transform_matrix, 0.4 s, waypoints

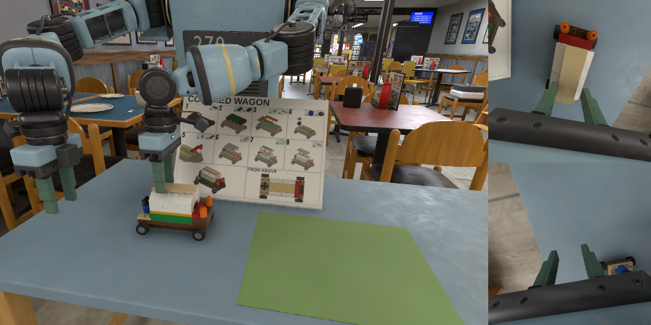R 585 -250 117, 1 -1 -100, -100 5 -1, 40. L 482 -82 116, 2 0 -100, 100 -4 2, 41. Base. Camera 1044 137 401, -92 -7 -37, -9 100 2
right matrix: -0.046 -0.999 0.007 0.585 -0.999 0.046 -0.008 -0.250 0.008 -0.007 -1.000 0.117; gripper: 0.040
left matrix: 0.038 0.999 0.022 0.482 0.999 -0.038 -0.002 -0.082 -0.001 0.023 -1.000 0.116; gripper: 0.041
base: 0.000 0.000 0.000

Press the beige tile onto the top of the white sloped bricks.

right matrix: -0.046 -0.999 0.006 0.584 -0.999 0.046 -0.008 -0.250 0.008 -0.006 -1.000 0.116
left matrix: 0.037 0.999 0.021 0.482 0.999 -0.037 -0.002 -0.082 -0.001 0.021 -1.000 0.113
